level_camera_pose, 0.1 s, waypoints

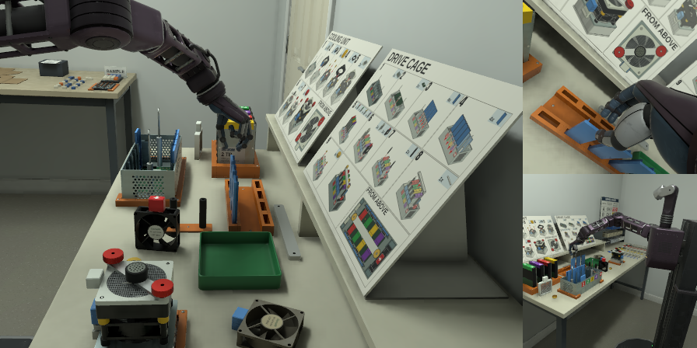R -46 311 951, -3 100 0, 99 3 10, 17, tips 12 24 104, 20 54 106, 5 54 105, -8 34 55, -18 33 50. Base. Camera 458, 2 37 93, 100 -6 0
R488578488497600500599503510017t500500500i500500500m500500500r500500500l500500500 B500500500

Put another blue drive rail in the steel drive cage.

R489578488497600500599503510017r500500499l501500499 B500501500
